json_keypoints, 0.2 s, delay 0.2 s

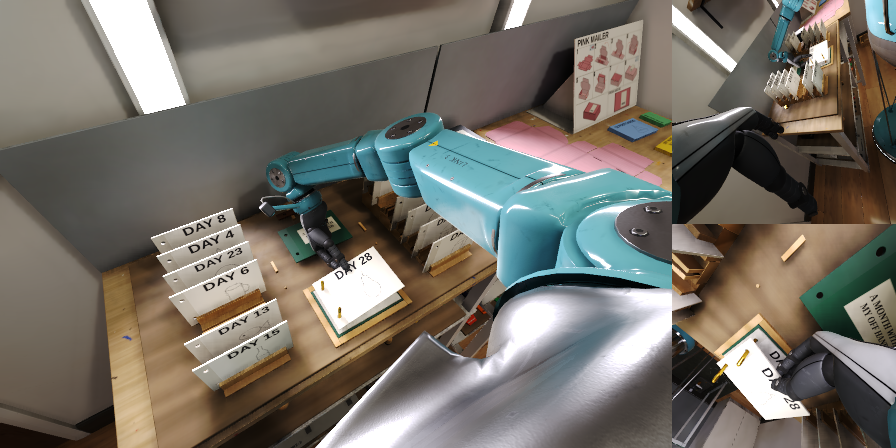R 370 -307 871, -99 3 -14, 14 -12 -98, 0, tips 16 42 124, 22 55 126, 5 54 125. L 361 330 1055, 0 0 -100, -49 87 0, 96, tips 15 12 123, 21 -106 124, 4 -106 125. Base. Head -42 48. Camera 117 -53 1388, 50 -45 -74, -67 -74 0
{"right": {"points": [489.1, -310.9, 887.9, 369.0, -305.7, 880.9, 371.7, -308.2, 861.2], "thumb": [16.4, 42.3, 123.6], "index": [21.8, 55.4, 125.9], "middle": [4.6, 54.1, 124.6]}, "left": {"points": [360.9, 330.1, 1175.3, 332.6, 380.6, 1055.2, 389.8, 279.7, 1055.3], "thumb": [15.2, 12.0, 123.1], "index": [21.2, -105.7, 124.2], "middle": [4.1, -106.2, 125.3]}, "base": [0.0, 0.0, 0.000], "head": [-0.738, 0.831]}

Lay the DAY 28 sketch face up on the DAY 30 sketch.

{"right": {"points": [481.5, -307.6, 901.2, 364.5, -306.7, 872.7, 370.8, -309.4, 853.9], "thumb": [16.3, 41.0, 123.7], "index": [21.7, 56.4, 126.0], "middle": [4.5, 55.3, 124.7]}, "left": {"points": [361.0, 330.2, 1175.2, 332.6, 380.7, 1055.2, 389.8, 279.8, 1055.2]}}
